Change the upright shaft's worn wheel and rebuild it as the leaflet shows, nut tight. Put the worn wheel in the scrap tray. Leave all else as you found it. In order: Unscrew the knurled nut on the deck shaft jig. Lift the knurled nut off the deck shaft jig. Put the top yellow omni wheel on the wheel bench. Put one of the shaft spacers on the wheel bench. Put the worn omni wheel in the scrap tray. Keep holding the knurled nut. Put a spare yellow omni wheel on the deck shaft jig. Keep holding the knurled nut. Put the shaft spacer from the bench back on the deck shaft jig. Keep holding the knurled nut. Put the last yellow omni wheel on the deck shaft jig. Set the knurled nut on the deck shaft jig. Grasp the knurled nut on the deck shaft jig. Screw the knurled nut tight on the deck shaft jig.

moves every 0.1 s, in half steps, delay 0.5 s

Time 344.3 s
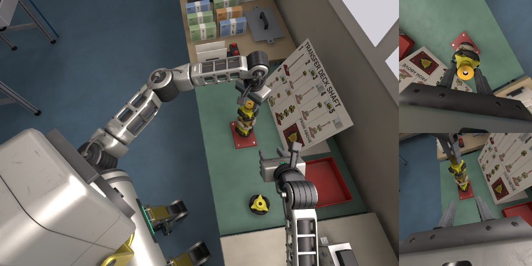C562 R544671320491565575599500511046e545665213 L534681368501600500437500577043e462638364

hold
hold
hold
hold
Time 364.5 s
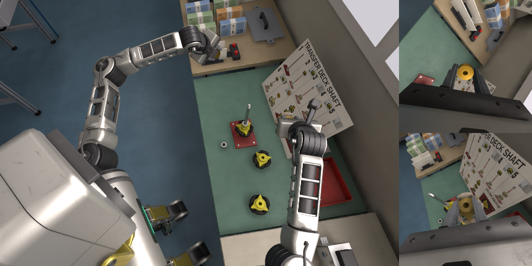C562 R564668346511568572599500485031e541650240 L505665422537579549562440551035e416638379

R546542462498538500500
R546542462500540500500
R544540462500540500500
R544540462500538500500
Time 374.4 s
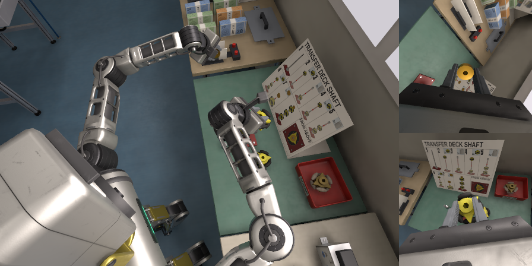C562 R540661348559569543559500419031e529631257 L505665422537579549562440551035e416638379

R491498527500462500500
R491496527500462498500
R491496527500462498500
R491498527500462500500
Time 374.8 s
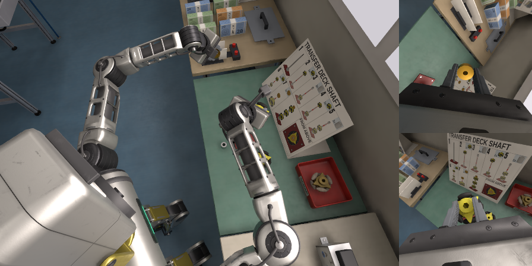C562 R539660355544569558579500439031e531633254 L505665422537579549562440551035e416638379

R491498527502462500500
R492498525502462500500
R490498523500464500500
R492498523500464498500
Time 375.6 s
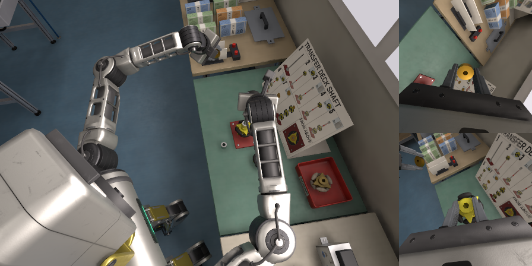C562 R535660367506568573600500491031e531639256 L505665422537579549562440551035e416638379

hold
hold
hold
hold
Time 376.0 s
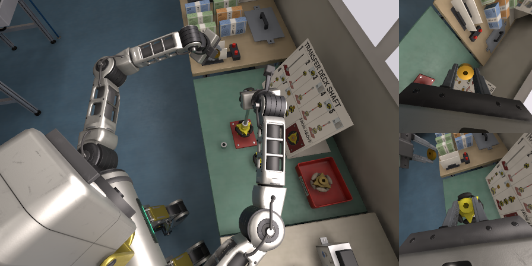C562 R534662371492569572599500511031e526641262 L505665422537579549562440551035e416638379

R500512498
R500526498
R500536498
R500540498
R500554500
R498570500
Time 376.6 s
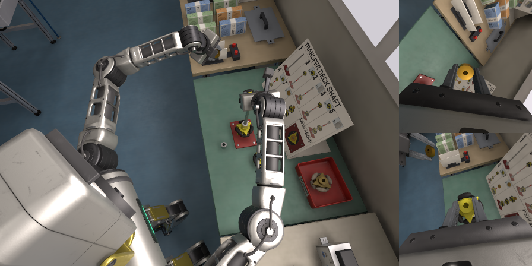C562 R534664371492569572599500511031e526643262 L505665422537579549562440551035e416638379

R500582500
R500584500
R500584498
R500578498
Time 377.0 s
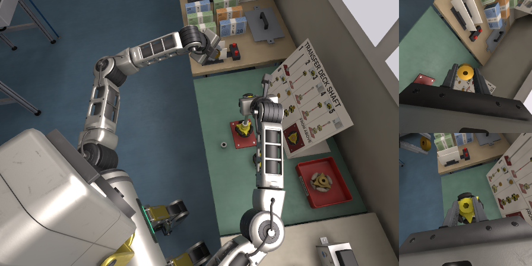C562 R534671370492569572599500511031e527647261 L505665422537579549562440551035e416638379

R500560500
R500538500
R500518500
hold
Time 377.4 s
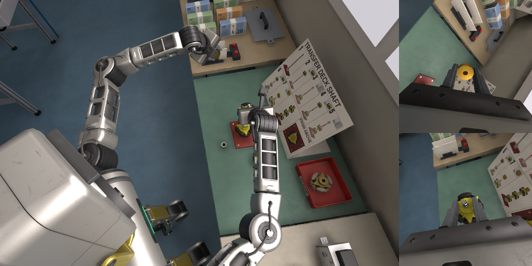C562 R534688371492569572599500511031e527655260 L505665422537579549562440551035e416638379

hold
R500500500500500500515
hold
hold
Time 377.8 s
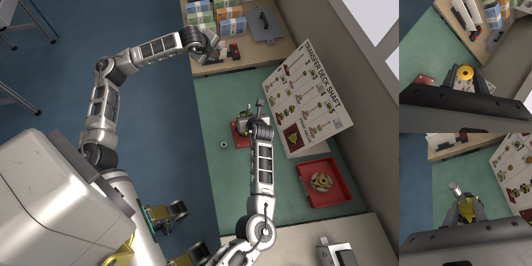C562 R534701371492569572599500511031e526662260 L505665422537579549562440551035e416638379

hold
R500500496
R502494478
R504488458
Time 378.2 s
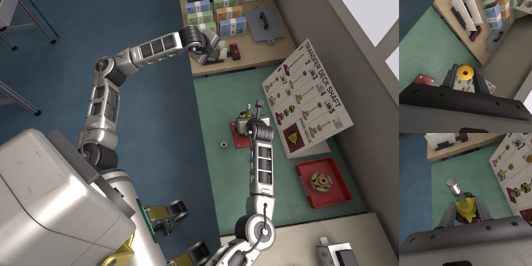C562 R534701371492568572599500511046e526663260 L505665422537579549562440551035e416638379

R500486438500502500500
R484496430500506500500
R459524442502512500500
R437550460504518500497
R424566471504520500500
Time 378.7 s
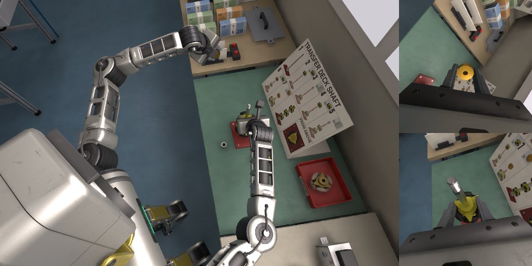C562 R534701369492568572599500511046e527663258 L505665422537579549562440551035e416638379

R424570477504520502500
R435576482504516502500
R451580485502510500500
R469566491
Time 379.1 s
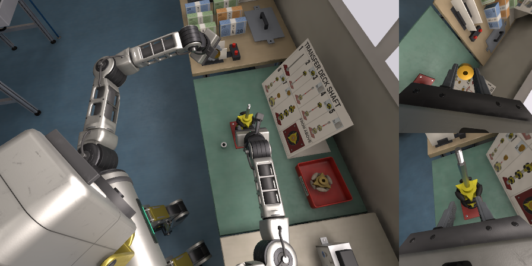C562 R530701356496568573600499506046e537664243 L505665422537579549562440551035e416638379

R482546496502502500500
R492524499
hold
hold
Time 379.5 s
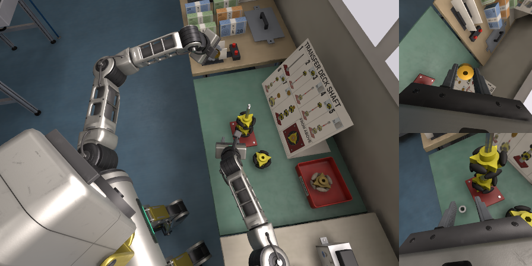C562 R515716350506566575600500492043e534676240 L505665422537579549562440551035e416638379

R501512506
R503524514498500500497
R502532520
R502534520500500500500
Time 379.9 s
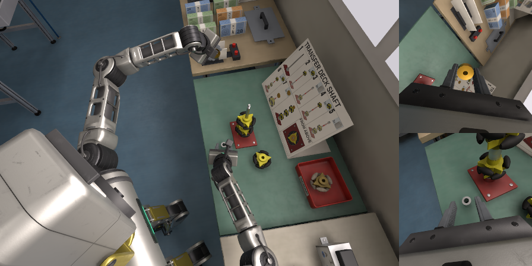C562 R510727349507565576600500490043e529684239 L505665422537579549562440551035e416638379

R500532518
R501524514
R501512508
hold
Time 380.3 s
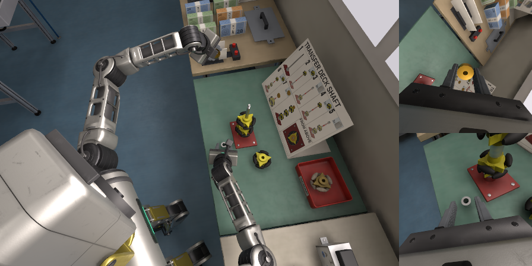C562 R511729351507565575600500490040e528685241 L505665422537579549562440551035e416638379

hold
R500500500500500500475
R500500500
hold
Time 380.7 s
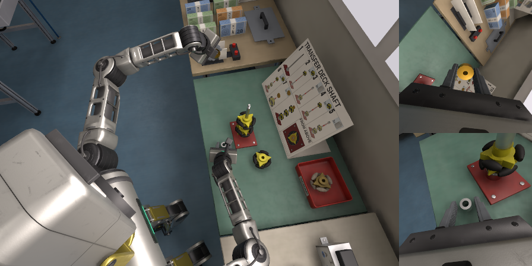C562 R511736355507565575600500490040e524687244 L505665422537579549562440551035e416638379

hold
hold
hold
R500478500
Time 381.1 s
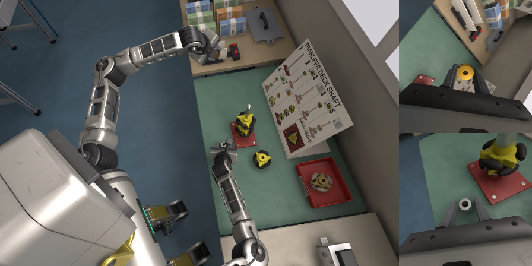C562 R511736355507565575600500490038e524687245 L505665422537579549562440551035e416638379

R500452500
R502422500
R504402502e530450505
R504390504e529442509
R506388505e525442510
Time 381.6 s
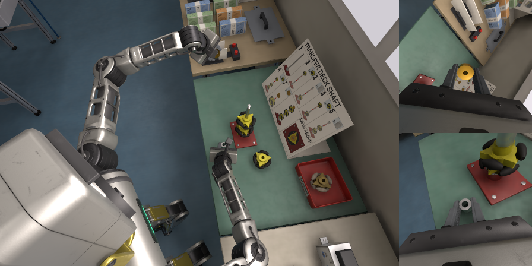C562 R511736355507565575600500490025e524687245 L505665422537579549562440551035e416638379

R508388505e521444510
R508388505e519438512
R508388505
R509388507
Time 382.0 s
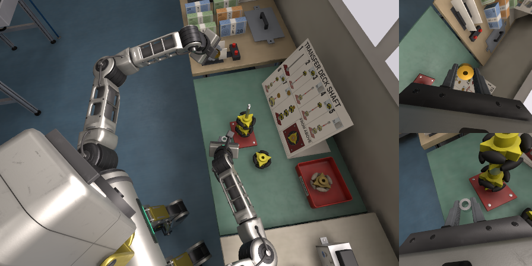C562 R511718355508565576600500490025e529681245 L505665422537579549562440551035e416638379

R517396514500496500500
R528408521500492500500
R549434535500486500500
R568458546502480500500
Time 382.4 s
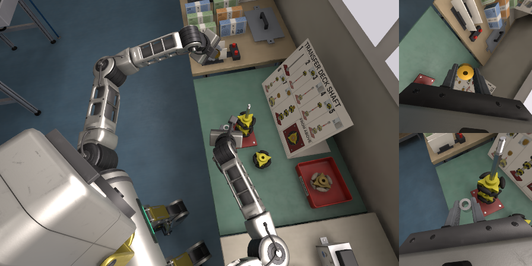C562 R513694356507565575600500490025e533668247 L505665422537579549562440551035e416638379

R574480551502478500500
R568494546500478498500
R545512530500486498500
R521526514502494498500
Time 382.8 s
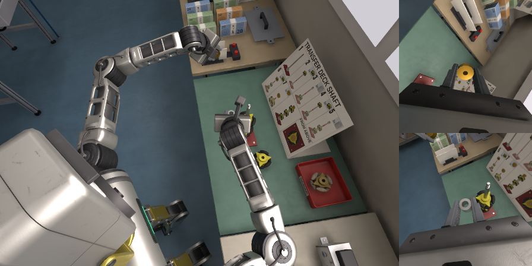C562 R518673360504566575600500494025e535655250 L505665422537579549562440551035e416638379

R508522505
R504510500500500500500
hold
hold
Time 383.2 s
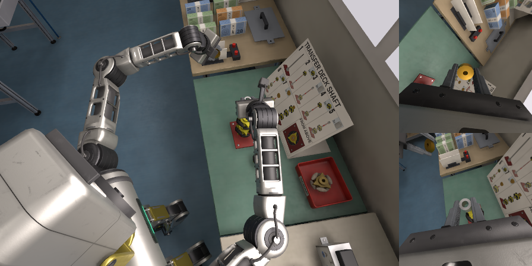C562 R532669370492566575599500510025e530650258 L505665422537579549562440551035e416638379

R500512500
R498526500
R500532500
R500534498
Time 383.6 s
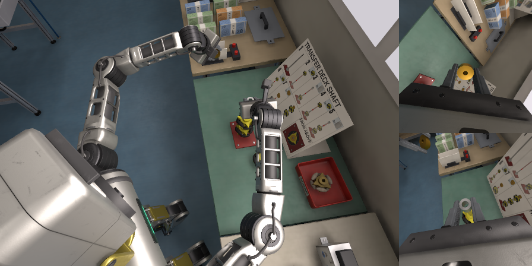C562 R534673371491565575599500512025e528652259 L505665422537579549562440551035e416638379

R500548498
R498562500
R500570500
R500568500
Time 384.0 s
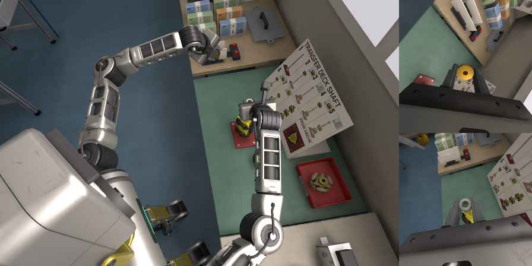C562 R533677371491565575599500512025e528653259 L505665422537579549562440551035e416638379

R500554500
R500536500
R500516500
hold
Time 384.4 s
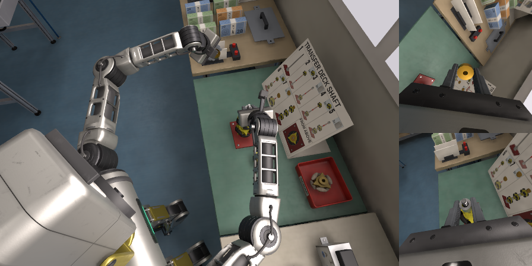C562 R534688371491565575599500512025e528659258 L505665422537579549562440551035e416638379

hold
R500500500500500500515
hold
hold
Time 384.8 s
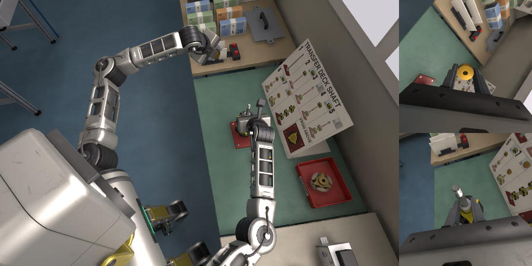C562 R534698371491565575599500512025e526665258 L505665422537579549562440551035e416638379

hold
R501496490
R503490470
R509486447500502500500
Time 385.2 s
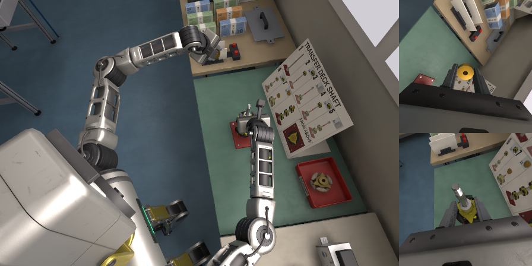C562 R534698371491565575599500512040e526665258 L505665422537579549562440551035e416638379

R515486425500506500500
R519498421500516500504
R524518430500528500500
R528532440500534502504
R529538446500536502500
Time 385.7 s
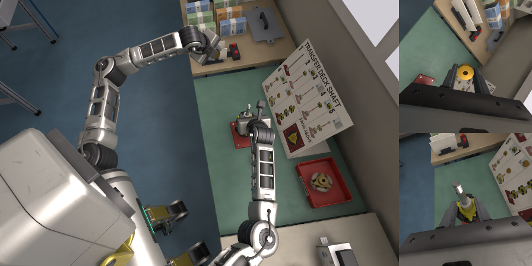C562 R534697368491565575599500511040e529665255 L505665422537579549562440551035e416638379

R529540446500538500503
R529542446500538500500
R529548446500534500500
R529562446498526500500
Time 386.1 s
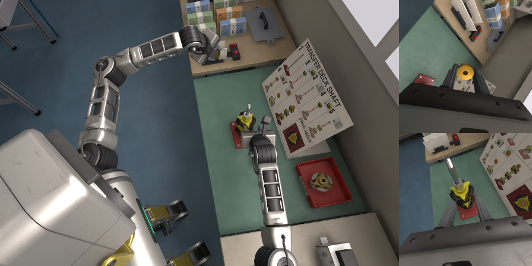C562 R538697352501565576600499499044e538668239 L505665422537579549562440551035e416638379

R522564456498516500500
R515550469500508500500
R505528484
R503512494
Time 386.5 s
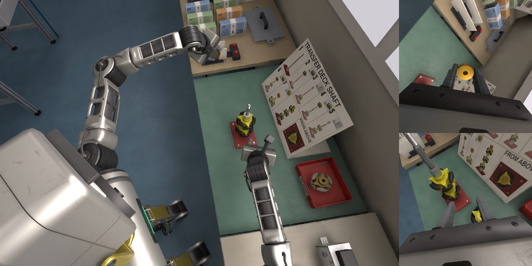C562 R544705341521565573596500472049e539674229 L505665422537579549562440551035e416638379

hold
hold
hold
R503510506
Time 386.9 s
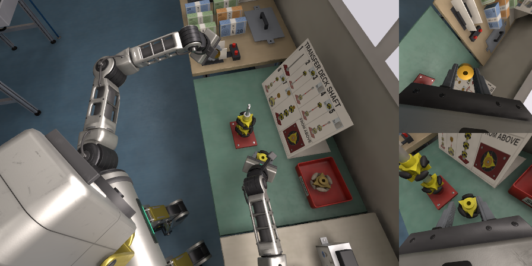C562 R549717332531565569591500459049e537682221 L505665422537579549562440551035e416638379

R505520512500500500497
R506530519
R508530519
R509526517
R507520513
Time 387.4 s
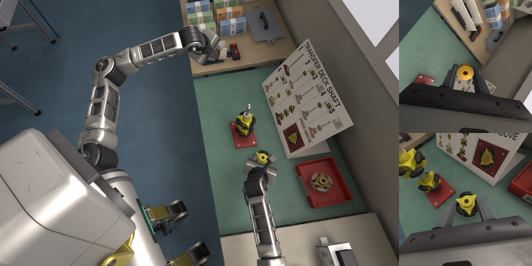C562 R549719331531565569591500459049e537682221 L505665422537579549562440551035e416638379

hold
R500504502
hold
R500500500500500500476
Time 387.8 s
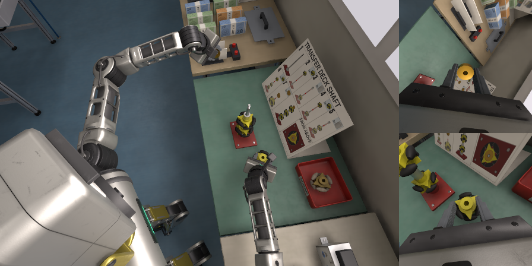C562 R551725334531565569591500459046e535684224 L505665422537579549562440551035e416638379

hold
hold
hold
hold
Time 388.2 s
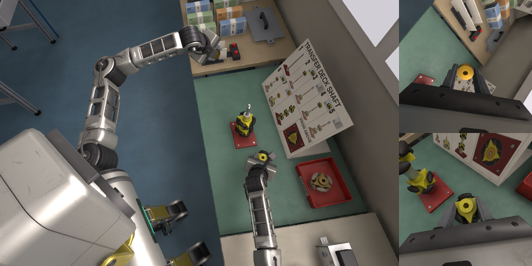C562 R552727336531565569591500459046e534685226 L505665422537579549562440551035e416638379

hold
R500476500
R500450500
R500420504
R497402508
R495390514
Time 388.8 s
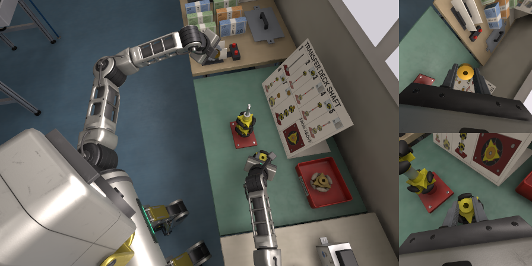C562 R552727336531565569591500459031e534685226 L505665422537579549562440551035e416638379

R492388517e520442522
R490388519
R490388521
R488388525
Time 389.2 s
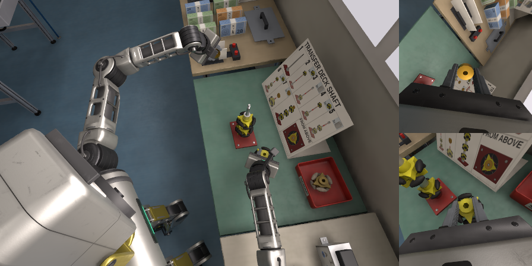C562 R552715337531565569591500459031e536681226 L505665422537579549562440551035e416638379

R487390527500496500500
R482396539500488500500
R475404550500480500500
R468430561502472500500
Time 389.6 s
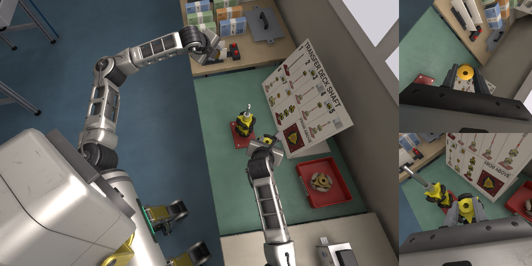C562 R550691340531565569591500459031e540670231 L505665422537579549562440551035e416638379

R466458565502464500500
R466478565502462500500
R466488563500462498500
R469496557500462498500
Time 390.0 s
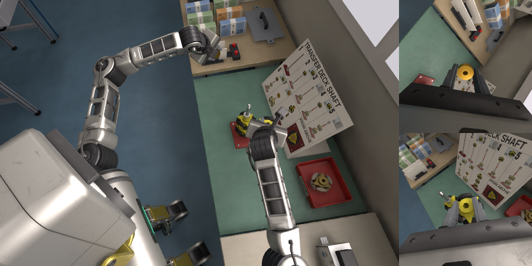C562 R546668347527566571594500465031e540657239 L505665422537579549562440551035e416638379

R471500550502466498500
R481514532502478500500
R490526517500490500500
R497522506500496500500
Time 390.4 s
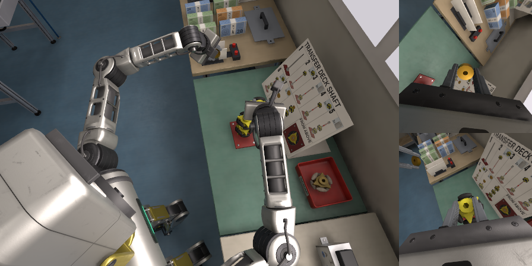C562 R539660361507566575600500490031e535650251 L505665422537579549562440551035e416638379

R500508500
hold
hold
R500510500
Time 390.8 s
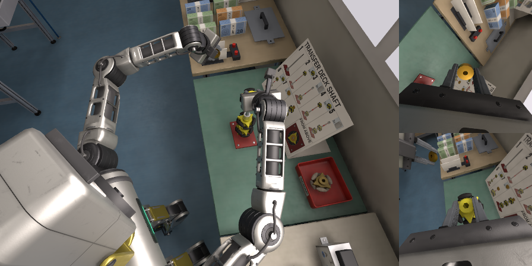C562 R534662370492565575599500511031e527648261 L505665422537579549562440551035e416638379

R500522500
R500528498
R500528498
R500534500
R500542500
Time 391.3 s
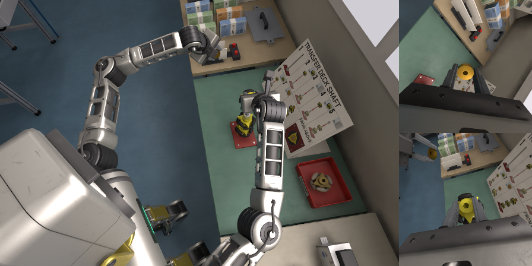C562 R534664371491565575599500512031e526649261 L505665422537579549562440551035e416638379

R500548500
R500550498
R500542500
R500528500
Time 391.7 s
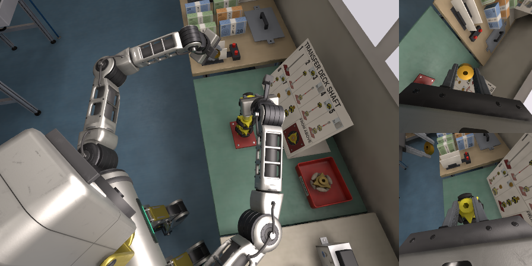C562 R534669371491565575599500512031e527652261 L505665422537579549562440551035e416638379

R500512500
hold
hold
R500500500500500500515 L507500487496498502500
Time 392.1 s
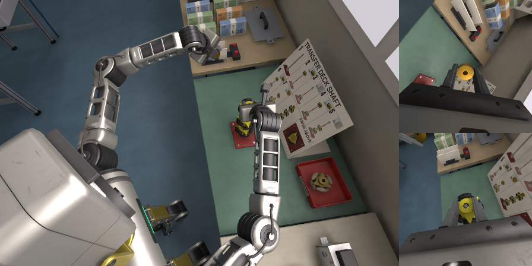C562 R534679371491565575599500512031e527658259 L505665422537579549562440551035e416638379

R500498498 L517502467489492505500
R501486490 L529504448481486510500
R502470478 L534504433475482512500
R505456462 L539504425473482514500
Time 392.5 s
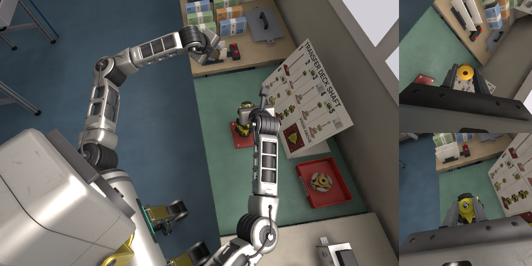C562 R534683371491565575599500512031e527660259 L505665422537579549562440551035e416638379

R509450449500500500506 L541504421471480513500
R514460433 L541504421471480513500e572482478
R517478419500500500505 L541504421471480513500e575482473
R518492409 L541502421471480513500
